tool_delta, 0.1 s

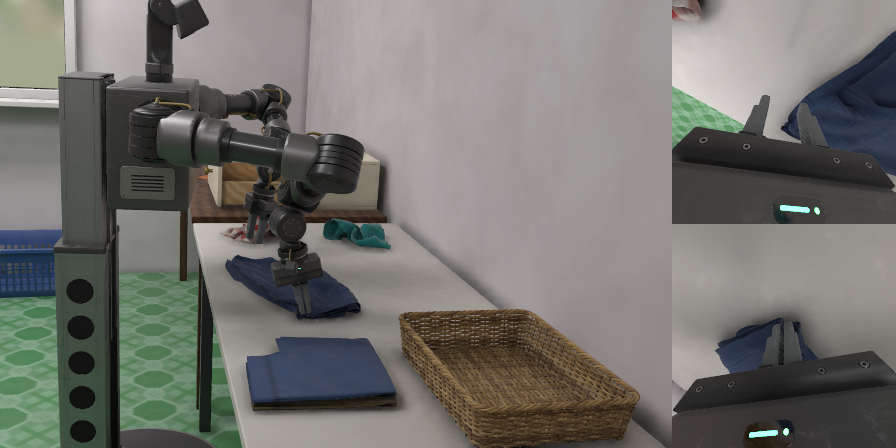R -35 636 1707, 24 97 5, -95 24 -21, 3. L -201 600 2170, -16 99 -3, 62 8 -78, 39. Base. Camera 666, 1 24 97, 100 -6 0

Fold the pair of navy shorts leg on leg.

R500500501500500500501 L503506514499503517500 B500500500
